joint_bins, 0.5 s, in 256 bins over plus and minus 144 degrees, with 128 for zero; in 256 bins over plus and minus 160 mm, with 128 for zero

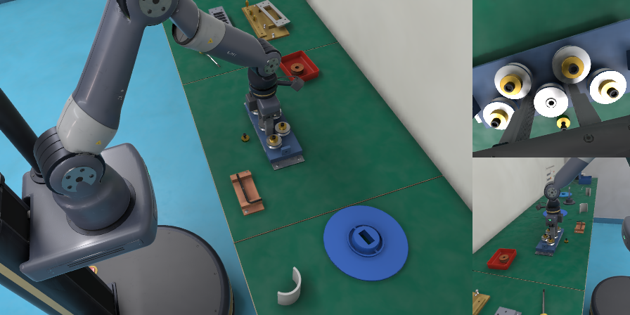R joints -15 47 87 0 46 -164, 513 123 38, 0 0 -100, -1 -100 0, 47. Torso joints 472. Base. Camera 290 -576 844, 11 60 -79, 95 -30 -10

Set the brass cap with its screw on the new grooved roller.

128 127 128 128 129 128 112 128 128 128 128
